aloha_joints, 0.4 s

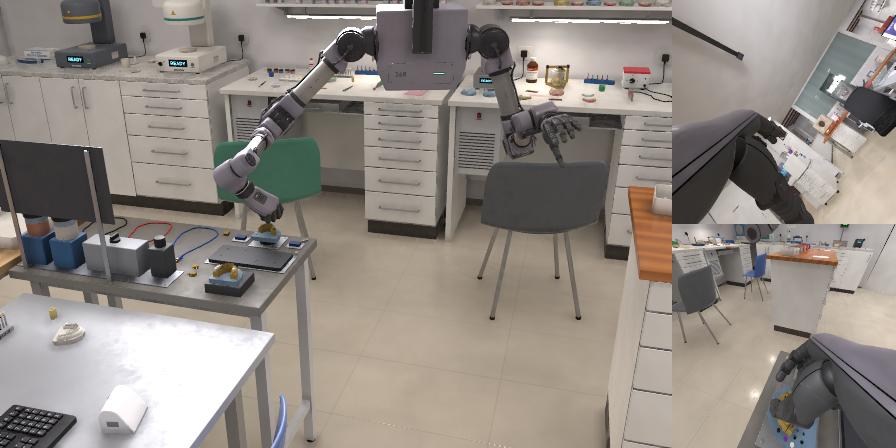R joints 2 46 78 81 -105 -69, 283 -482 79, -51 2 -86, 26 96 -13, 13, tips 15 27 124, 22 66 126, 5 43 74, -11 40 66, -27 37 59. L joints 0 18 125 0 -35 0, 560 338 377, 80 19 -57, -60 25 -76, 96, tips 15 12 123, 26 -105 124, 5 -106 125, -16 -106 122, -40 -102 103. Torso joints 719. Base. Camera 2330 -138 958, -91 -6 -40, -5 100 -3
[0.001, 0.311, 2.183, 0.001, -0.615, -0.007, 1.00, 0.015, 0.012, 0.123, 0.026, -0.105, 0.124, 0.005, -0.106, 0.125, -0.016, -0.106, 0.122, -0.040, -0.102, 0.103, 0.040, 0.810, 1.363, 1.418, -1.831, -1.202, 0.13, 0.015, 0.027, 0.124, 0.022, 0.066, 0.126, 0.005, 0.043, 0.074, -0.011, 0.040, 0.066, -0.027, 0.037, 0.059, 0.719, 0.000, 0.000, 0.000]

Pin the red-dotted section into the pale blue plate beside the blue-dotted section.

[0.006, 0.311, 2.179, 0.002, -0.613, -0.009, 1.00, 0.015, 0.012, 0.123, 0.026, -0.105, 0.124, 0.005, -0.106, 0.125, -0.016, -0.106, 0.122, -0.040, -0.102, 0.103, 0.046, 0.807, 1.361, 1.416, -1.832, -1.203, 0.13, 0.015, 0.027, 0.124, 0.022, 0.066, 0.125, 0.005, 0.043, 0.074, -0.011, 0.040, 0.066, -0.027, 0.037, 0.059, 0.719, -0.065, -0.015, 0.000]
